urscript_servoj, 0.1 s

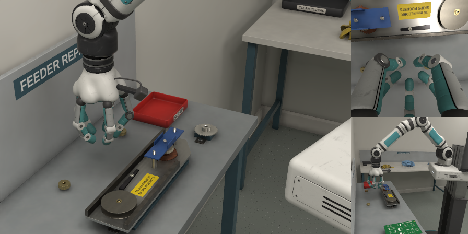R joints -21 41 91 0 47 -30, 609 213 123, 0 0 -100, 62 78 0, 35, tips 0 -25 146, 24 -8 147, 15 21 147, -15 21 147, -24 -8 147. Torso joints 816. Base. Camera -178 808 725, 60 -62 -50, -71 -70 2
servoj([-0.3689, 0.7225, 1.5941, 0.0000, 0.8207, -0.5295])
rq_move(198)
set_thumb([0.000, -0.025, 0.146])
set_index([0.024, -0.008, 0.147])
set_middle([0.015, 0.021, 0.147])
set_ring([-0.015, 0.021, 0.147])
set_little([-0.024, -0.008, 0.147])
set_torso([0.816])
set_base([0.000, 0.000, 0.0000])

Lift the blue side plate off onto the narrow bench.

servoj([-0.3578, 0.7055, 1.6227, -0.0032, 0.8130, -0.5393])
set_ring([-0.015, 0.020, 0.147])
set_little([-0.025, -0.008, 0.147])
set_base([0.000, 0.000, -0.0001])
